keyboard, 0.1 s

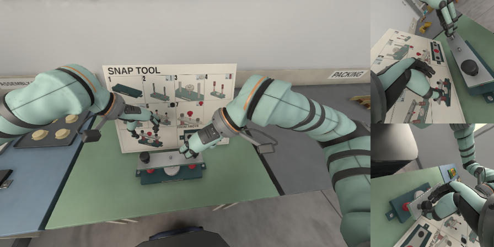R 42 311 168, -5 97 25, -93 5 -38, 28, tips 13 19 104, 18 59 105, 3 60 105. L -109 318 232, 0 100 0, -88 0 -47, 44, tips 12 -11 105, 18 -68 106, 3 -68 105. Base. Camera 1242, 3 76 65, 100 -4 0

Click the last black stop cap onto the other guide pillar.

R> a1 r2 w1 k2 x13 thumb 0 6 0 index 0 -5 -1 middle 0 -6 0 L> x1
